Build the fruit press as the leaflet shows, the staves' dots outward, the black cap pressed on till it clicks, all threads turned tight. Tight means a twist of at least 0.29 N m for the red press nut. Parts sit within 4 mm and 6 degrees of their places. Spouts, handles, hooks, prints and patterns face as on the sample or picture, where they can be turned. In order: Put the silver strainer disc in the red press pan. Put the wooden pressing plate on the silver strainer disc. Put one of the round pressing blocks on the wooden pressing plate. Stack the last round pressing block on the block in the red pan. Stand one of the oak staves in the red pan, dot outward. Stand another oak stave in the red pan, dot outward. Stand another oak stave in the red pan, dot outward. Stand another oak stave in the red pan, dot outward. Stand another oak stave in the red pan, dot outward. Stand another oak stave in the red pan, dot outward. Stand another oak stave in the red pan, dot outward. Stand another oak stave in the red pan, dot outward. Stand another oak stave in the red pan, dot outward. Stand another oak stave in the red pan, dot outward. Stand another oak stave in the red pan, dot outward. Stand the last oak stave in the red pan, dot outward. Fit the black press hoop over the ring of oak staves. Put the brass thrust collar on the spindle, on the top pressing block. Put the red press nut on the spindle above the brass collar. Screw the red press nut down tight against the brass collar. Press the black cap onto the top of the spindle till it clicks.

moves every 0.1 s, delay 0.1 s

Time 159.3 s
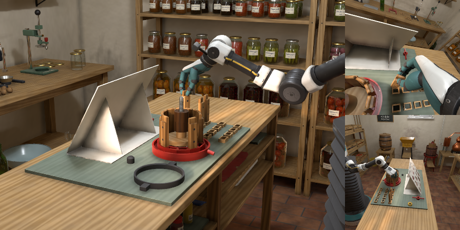C517 R510610693476595480437500578005t515536624i524556625m507556625r489542556l478541551e606592647

R451496469501512500500
R453496466501512500500
R455495462501512500500
R461494456501512500500
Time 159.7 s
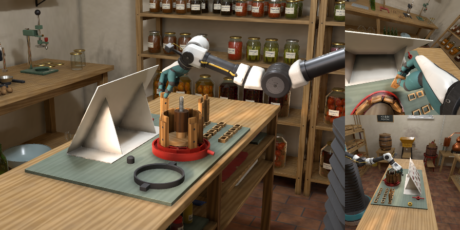C517 R490608680473595485451500587005t515536624i524556625m507556625r489542556l478541551e587583630

R469494451501513500500
R480496447501516500500
R490498444501519501500
R500500442501522500500
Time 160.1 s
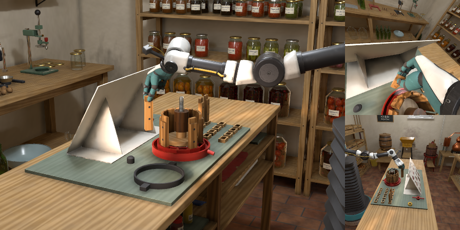C517 R478607661471595491469500595005t515536624i524556625m507556625r489542556l478541551e576571615

R510502443500526500500
R521503449500530500500
R531505457500532500500
R537506467500531500500
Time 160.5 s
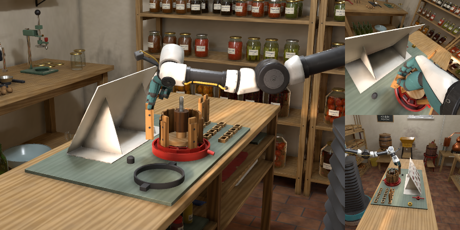C517 R483609640469595503506499600005t515536624i524556625m507556625r489542556l478541551e575573599

R538505477500528500500
R533504486500522499500
R524503493500515499500
R514501498499508499500
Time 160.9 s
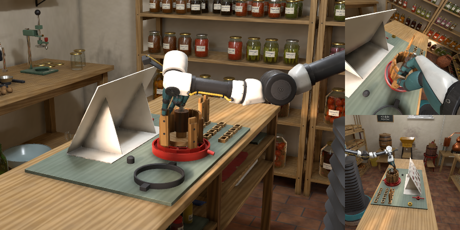C517 R496611632472595513539499592005t515536624i524556625m507556625r489542556l478541551e578580591

R507500500
hold
hold
hold
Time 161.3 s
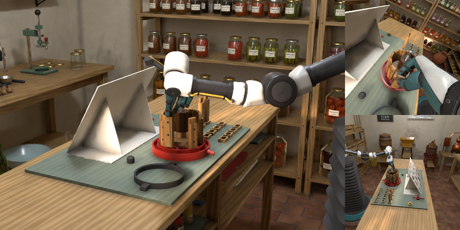C517 R498611632473595514544499590005t515536624i524556625m507556625r489542556l478541551e578581591

hold
R501498499501501500500t502509497r500501500
R502498500
R503498502
R505498507
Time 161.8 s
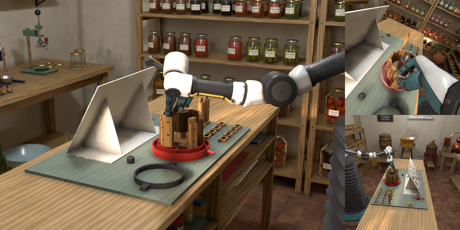C517 R498611632473595515544499590005t516536624i524556625m507556625r490543556l478541551e578581591

R507498511500501501500
R507500512
R506503510500501500500
R505507507500501500500
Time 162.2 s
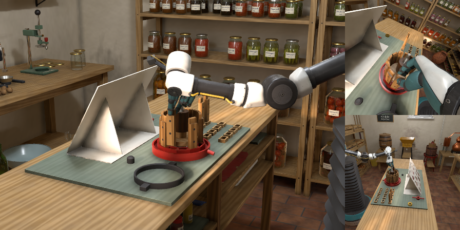C517 R500612637473595515545499589005t516536624i524556625m507556625r490543556l478541551e579583593

R503511503
R502514500
R502513500
R502511500
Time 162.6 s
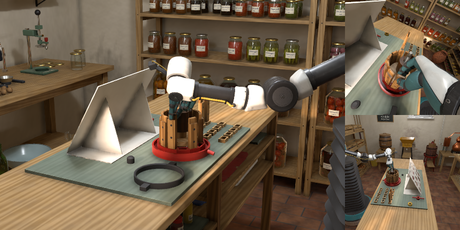C517 R501617638473595515546499589005t516536624i524556625m507556625r490543556l478541551e580585594

R502507501
R502503500
hold
hold
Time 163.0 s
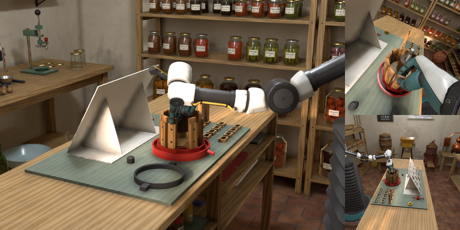C517 R501620639473595515546499589005t516536624i524556625m507556625r490543556l478541551e581587594

R501498499
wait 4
R501497500
hold
hold
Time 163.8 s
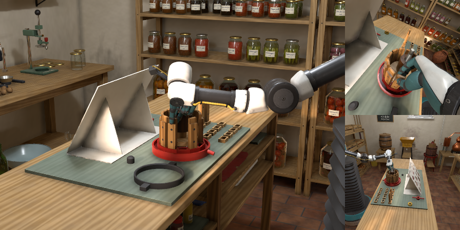C517 R501620639473595515546499589005t516536624i524556625m507556625r490543556l478541551e581587594

hold
Rt500504499i500498499m500498499
R501497499t500499500i500499500m500499500
R501496499t500498500i500502500m500502500
R501494499t500496500i500504500m500504500
R502490499i500505500m500505500
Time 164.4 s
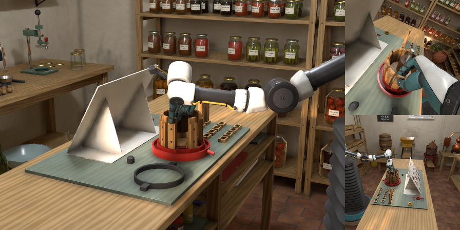C517 R501620639473595515546499589009t515534624i524557626m507558625r490543556l478541551e581587594

R503485499500499500500t500498500i500504500m500504500r500499502l500500501
R509479499501496499500r500498503
R516477500501492499500r501497504l501498505
R527480504501487498500r500499506l501499503
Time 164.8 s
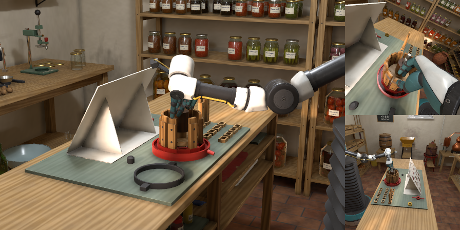C517 R503614640473595515543498590016t515532624i524562625m507562625r490541559l478541552e581587594

R534485509501484498500l501498504
R537490519500481497500r500500504l501498503
R533493527500480496500
R525495535500479496500r500500502l500500502
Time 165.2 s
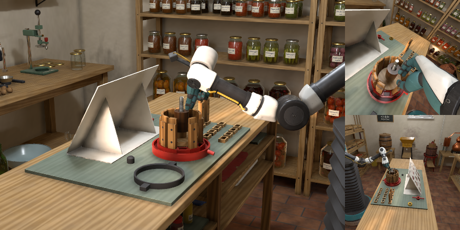C517 R516609645473596508521497598016t516531624i524562625m507562625r490540565l479538558e590600596

R518496540500479496500
R513497544500478495500
R510498545500479495500
R507499546501479495500
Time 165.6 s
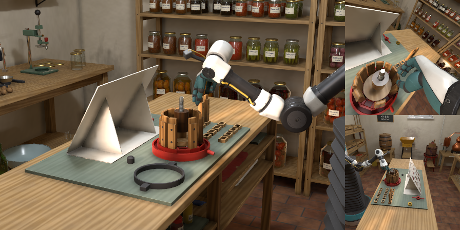C517 R523609661478598501491497600016t516531624i524562625m507562625r490540566l479539559e598607611

R506500545501479496500
R506500545501479496500
R506500545501480496500
R505501545501480496500
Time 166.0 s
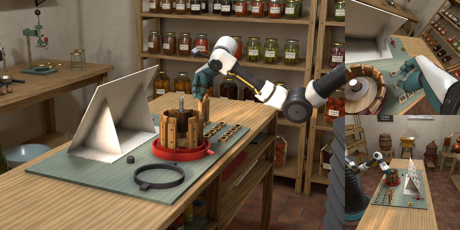C517 R525609680485599496463498593016t516531624i524562625m507562625r490540566l479539559e606604631

R505501545502480496500
R505501545502480497500
R505502544503480497500
R505502545503479497500
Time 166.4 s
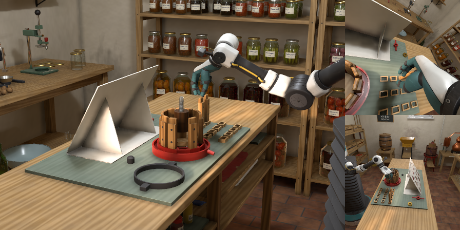C517 R527611698492600495438499579016t516531624i524562625m507562625r490540566l479539559e612597647

R505503544503479497500
R505505542504479497500
R505508536504479497500
R504508526504483498500
